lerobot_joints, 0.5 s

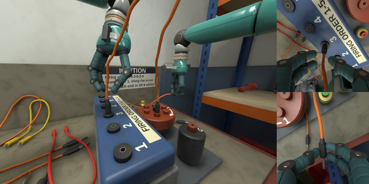R joints 95 45 -72 54 92 -90 33, 623 -224 966, 2 2 -100, 100 -7 1, 10, tips 0 -13 145, 12 13 146, -12 13 146. L joints 111 38 -81 83 -69 100 -42, 444 54 1030, -20 16 -97, -36 -93 -8, 21, tips 0 19 145, 12 -20 146, -12 -19 147. Torso joints 470. Base. Head -4 13. Camera 201 -7 1073, 97 -7 -23, -7 -100 0
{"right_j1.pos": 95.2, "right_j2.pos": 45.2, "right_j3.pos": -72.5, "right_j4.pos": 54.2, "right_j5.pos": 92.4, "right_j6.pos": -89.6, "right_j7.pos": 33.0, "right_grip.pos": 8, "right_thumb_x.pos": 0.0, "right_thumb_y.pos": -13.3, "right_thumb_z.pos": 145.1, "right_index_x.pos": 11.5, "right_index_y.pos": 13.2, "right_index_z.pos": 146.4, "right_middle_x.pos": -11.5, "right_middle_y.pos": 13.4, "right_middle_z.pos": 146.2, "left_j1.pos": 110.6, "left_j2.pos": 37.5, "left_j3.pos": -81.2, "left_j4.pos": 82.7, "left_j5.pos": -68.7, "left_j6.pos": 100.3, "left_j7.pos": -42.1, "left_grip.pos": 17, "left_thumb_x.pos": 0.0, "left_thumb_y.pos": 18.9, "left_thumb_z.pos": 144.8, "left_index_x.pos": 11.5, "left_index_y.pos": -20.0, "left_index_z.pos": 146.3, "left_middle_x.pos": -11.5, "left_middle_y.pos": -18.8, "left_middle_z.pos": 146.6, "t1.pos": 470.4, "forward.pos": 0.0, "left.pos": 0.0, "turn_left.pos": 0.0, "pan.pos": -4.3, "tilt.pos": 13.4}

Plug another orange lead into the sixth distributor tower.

{"right_j1.pos": 89.3, "right_j2.pos": 60.0, "right_j3.pos": -56.2, "right_j4.pos": 79.4, "right_j5.pos": 104.5, "right_j6.pos": -73.0, "right_j7.pos": 35.6, "right_grip.pos": 0, "right_thumb_x.pos": 0.0, "right_thumb_y.pos": -0.1, "right_thumb_z.pos": 139.5, "right_index_x.pos": 11.5, "right_index_y.pos": 2.2, "right_index_z.pos": 142.4, "right_middle_x.pos": -11.5, "right_middle_y.pos": 3.3, "right_middle_z.pos": 142.7, "left_j1.pos": 119.5, "left_j2.pos": 37.5, "left_j3.pos": -75.7, "left_j4.pos": 69.7, "left_j5.pos": -70.4, "left_j6.pos": 99.4, "left_j7.pos": -44.4, "left_grip.pos": 22, "left_thumb_x.pos": 0.0, "left_thumb_y.pos": 22.6, "left_thumb_z.pos": 145.7, "left_index_x.pos": 11.5, "left_index_y.pos": -21.8, "left_index_z.pos": 146.2, "left_middle_x.pos": -11.5, "left_middle_y.pos": -22.0, "left_middle_z.pos": 146.7, "t1.pos": 470.7, "forward.pos": 0.0, "left.pos": 0.0, "turn_left.pos": 0.0, "pan.pos": -4.3, "tilt.pos": 13.4}
